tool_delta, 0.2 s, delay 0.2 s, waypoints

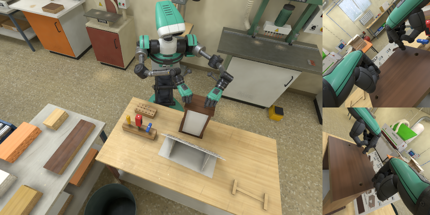R 207 851 688, 16 95 -26, 50 -31 -81, 0, tips 21 44 81, 17 47 124, 6 44 74, -10 40 66, -22 39 60. L 318 842 653, -20 95 -24, 60 31 74, 0, tips 21 -44 80, 17 -49 125, 6 -44 74, -10 -40 66, -22 -39 60. Base. Camera 1209, 2 80 60, 100 -3 0

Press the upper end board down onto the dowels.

R498495490500500500500t501501500i500500500m500500500r500500501l500499500 L542485506500501500500t500500500i500501499m500500500r500500500l501501501 B500500500
